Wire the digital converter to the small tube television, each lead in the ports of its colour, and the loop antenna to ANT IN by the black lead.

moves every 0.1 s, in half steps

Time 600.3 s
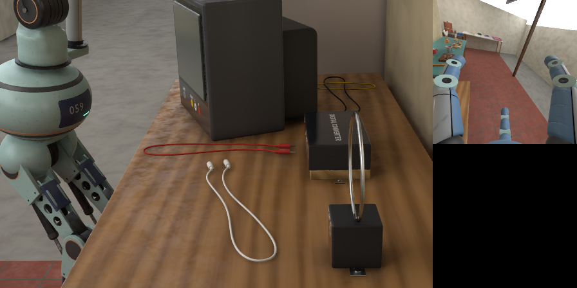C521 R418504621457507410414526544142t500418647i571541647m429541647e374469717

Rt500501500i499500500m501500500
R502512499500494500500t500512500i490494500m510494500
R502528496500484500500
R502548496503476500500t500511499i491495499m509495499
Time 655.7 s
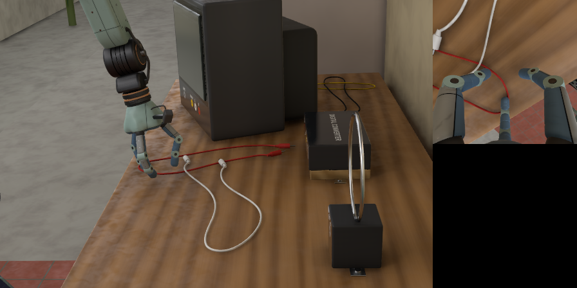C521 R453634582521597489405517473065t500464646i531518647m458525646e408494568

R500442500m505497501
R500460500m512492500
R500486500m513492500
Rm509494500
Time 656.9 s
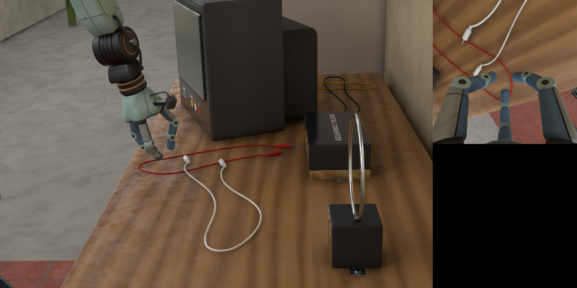C521 R455625583528595510415530456031t500476646i520512646m480512646e402487560

R509490502520472482500t500507497i491495496m509494496
R510488499518474481500t500501500i498499500m502499500
R514486499517474477500t500504499i495497498m505497498
R515488500517474477500t500497502i502501502m498501502
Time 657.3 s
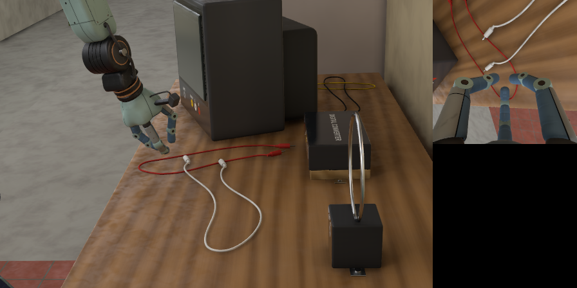C521 R457622583537588530431548445021t500480645i515509645m485509645e403487554

R519496501515472478500i504502502m496502502
R526504504513470478500
R531510507510468483500t500499501
R531514509507464488500
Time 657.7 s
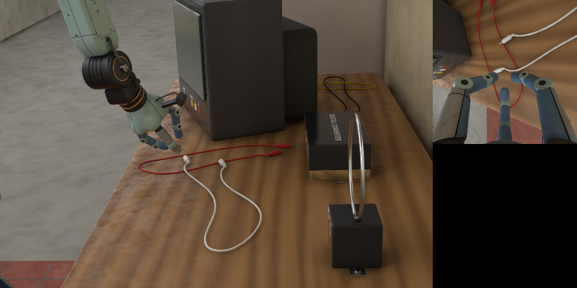C521 R462622585541578547453562438027t500478646i518510646m481510646e409491550

R529514509506462492500
R526512506505462497500
R524508504503462497500
R523506502505462497500
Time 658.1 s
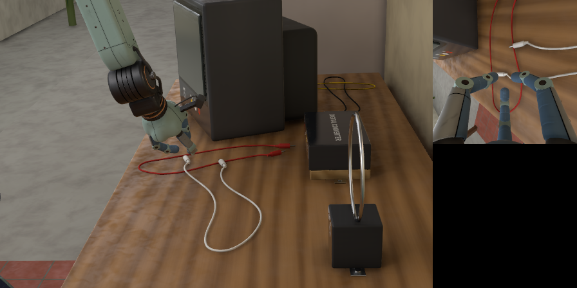C521 R468625587529575560475566429028t500478647i519511646m481511647e416498547

R523508502505462497500
R525508500506462499500
R524508498506462499500
R524508498506462500500
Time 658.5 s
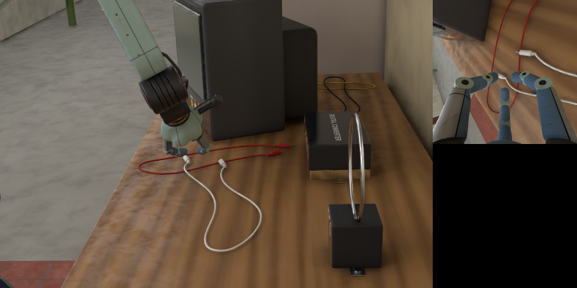C521 R473626587511572569496569428028t500478647i519511646m481511647e422506544

R524508498505462503500
R522508498507462502500
R520510497507462502500
R518510498507462504500
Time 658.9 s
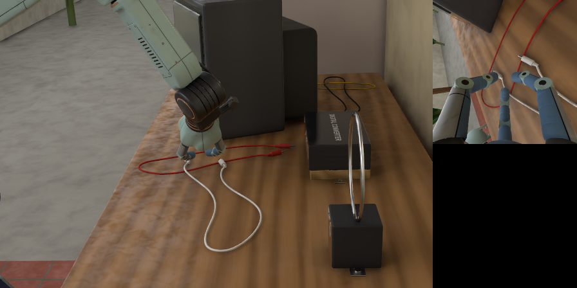C521 R477628587490569572515573433028t500478647i519511646m481511647e429517543

R516508498510462506500
R512508497510464508500
R508506498511464510500
R506504500511466510500
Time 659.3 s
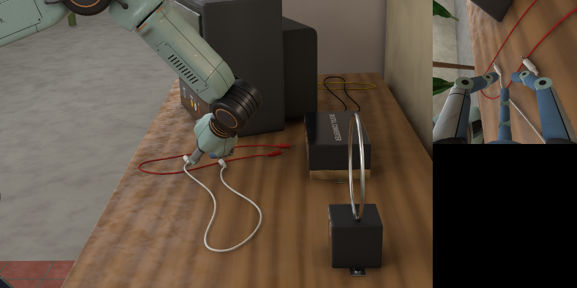C521 R478629586466562570528578444028t500478647i519511646m481511647e436531543

R502504501510470508500
R500502500510478506500
R498500500507488502500
R500500500502496501500
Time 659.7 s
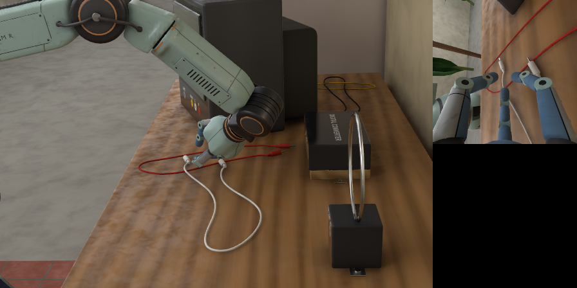C521 R478630586451556567533583455028t500478647i519511646m481511647e439542544

hold
hold
R485504520500504500500
R467506539500508500500
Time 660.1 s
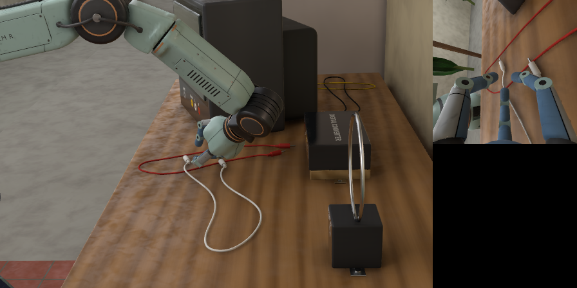C521 R477630587452556567532583454028t500478647i519511646m481511647e439542545

R457508550500512500500
R458510546500512500500
R469516533500508500500
R484520518
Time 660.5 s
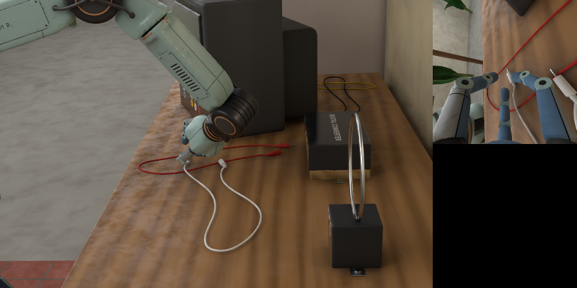C521 R469632597457556571529583452028t500478647i519511646m481511647e437534549

R496524507500502500500
R499522502
R500514500
hold
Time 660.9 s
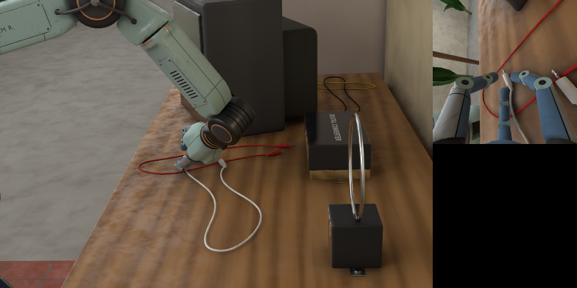C521 R468636598458556571528583452027t500478647i519509646m481509646e437536549

Ri501502501
Ri501503501m500503501
R500502500
R500506500i501504501m500504501
R500510500t500506500i495500501m506500501
R498510500t500504500i498501500m502501500
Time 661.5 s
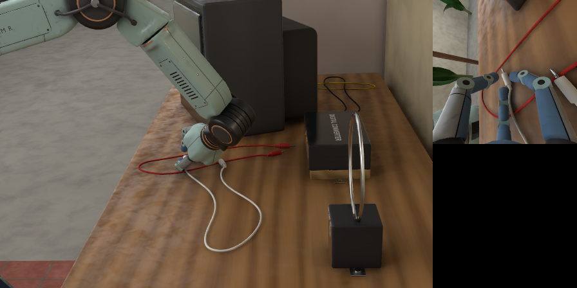C521 R469637598458556571528583452024t500479647i518507646m481507646e438537549

Rt500505498i493500498m507499498
Rt500508496i489497495m511497495
Rt500509496i488497495m512497495
Ri491498497
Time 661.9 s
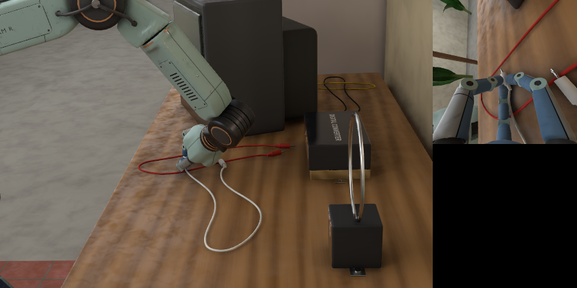C521 R468638598458556571528583452007t500490643i512503644m488504644e438537549

Rt500503499
hold
Rm507499497
hold
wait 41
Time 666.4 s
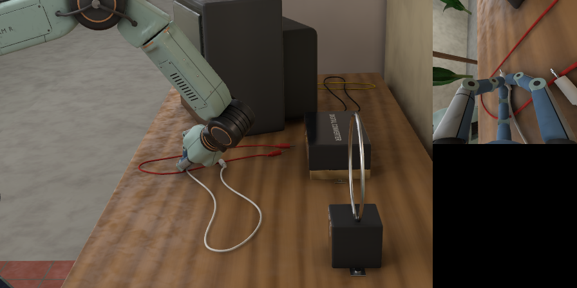C521 R468638598458556571528583452006t500491643i511503644m489503644e438537549

R500496500
R500490500
R500482500
R500476500
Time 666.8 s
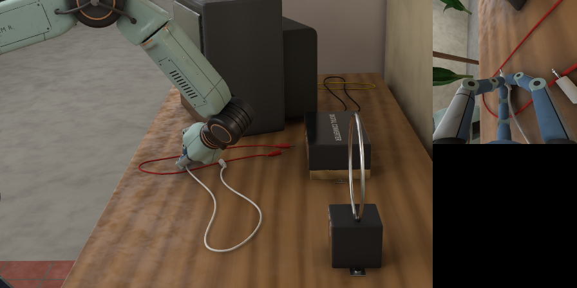C521 R468636598458556571528583452006t500491643i512503644m489503644e437535549

R500472500
R500470500
R500468500
R500472500
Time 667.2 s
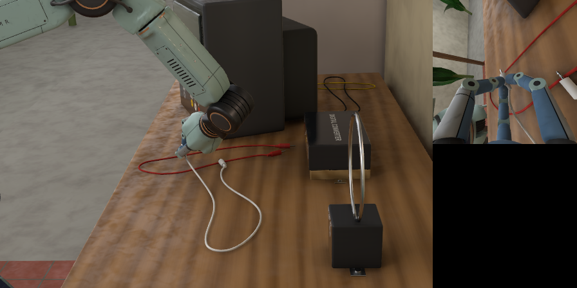C521 R468630598458556571528583452006t500491643i512503644m489503644e436531549

R500482502
R500494500
R500500500
hold
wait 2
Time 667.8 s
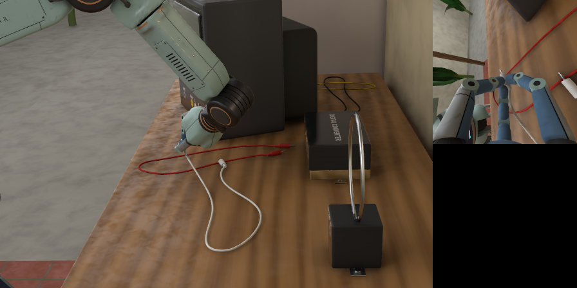C521 R468627598458556571528583452006t500491643i511503644m489503644e435529549

hold
hold
R502482508493506496500
R504466516486512493500
R502462522479516491500
